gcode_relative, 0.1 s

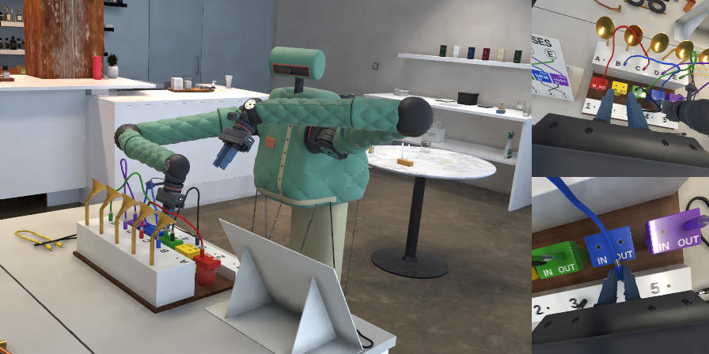R 698 25 104, 21 0 -98, 0 -100 0, 13. L 646 252 364, 64 -1 -77, 0 -100 1, 23. Base. Camera 1754 1642 780, -66 -71 -25, -74 67 6

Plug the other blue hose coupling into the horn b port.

T1 G91 G1 X0.0 Y0.0 Z-3.0 A0.0 B0.0 C0.0 S0.0
